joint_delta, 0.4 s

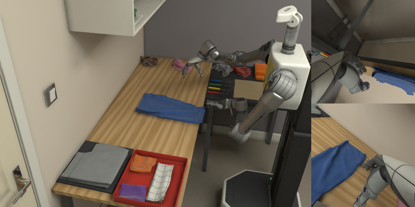R joints 29 51 -25 130 41 -99 54, 569 -286 213, -10 0 -100, 99 -1 -10, 104, tips 9 -10 133, 25 112 135, 7 112 135, -11 113 132. L joints 26 -5 -92 79 -48 -72 -35, 446 -219 41, 99 9 9, -13 74 66, 30, tips 15 -27 134, 25 -74 135, 6 -74 135, -11 -74 131. Torso joints 756. Base. Camera 359 1663 1195, 20 -83 -53, -97 -24 0

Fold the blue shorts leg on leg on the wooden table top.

R500500500500501499500500t500501500i500500500m500500500r500500500 L518496458519522451515499t500500500i500500500m500500500r500500500 B500500500
